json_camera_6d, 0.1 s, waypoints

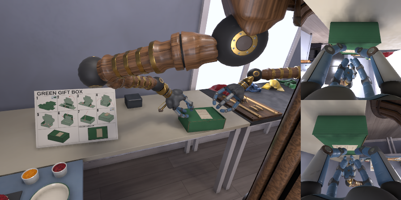R 440 41 1073, -70 69 17, -33 -11 -94, 40, tips 0 -30 179, 30 0 179, 0 30 179, -30 0 179. L 237 61 1056, 72 53 44, -62 20 76, 34, tips 0 31 183, 38 6 184, 0 -22 179, -21 0 179. Base. Camera 632, 4 -90 -44
{"right": {"position": [0.440, 0.041, 1.073], "rotation": [0.627, 0.718, -0.303, -0.333, -0.105, -0.937], "gripper": 0.040, "thumb": [0.000, -0.030, 0.179], "index": [0.030, 0.000, 0.179], "middle": [0.000, 0.030, 0.179], "ring": [-0.030, 0.000, 0.179]}, "left": {"position": [0.237, 0.061, 1.056], "rotation": [-0.314, 0.821, -0.477, -0.618, 0.204, 0.759], "gripper": 0.034, "thumb": [0.000, 0.031, 0.183], "index": [0.038, 0.006, 0.184], "middle": [0.000, -0.022, 0.179], "ring": [-0.021, 0.000, 0.179]}, "base": [0.000, 0.000, 0.000]}

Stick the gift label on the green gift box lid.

{"right": {"position": [0.480, 0.020, 1.074], "rotation": [0.629, 0.716, -0.302, -0.327, -0.109, -0.939], "gripper": 0.044, "thumb": [0.000, -0.031, 0.179], "index": [0.032, 0.000, 0.179], "middle": [0.000, 0.032, 0.179], "ring": [-0.032, 0.000, 0.179]}, "left": {"position": [0.208, 0.037, 1.034], "rotation": [-0.315, 0.822, -0.474, -0.617, 0.203, 0.761], "gripper": 0.027, "thumb": [0.000, 0.023, 0.179], "index": [0.030, 0.003, 0.182], "middle": [0.000, -0.022, 0.179], "ring": [-0.022, 0.000, 0.179]}, "base": [0.000, 0.001, 0.000]}
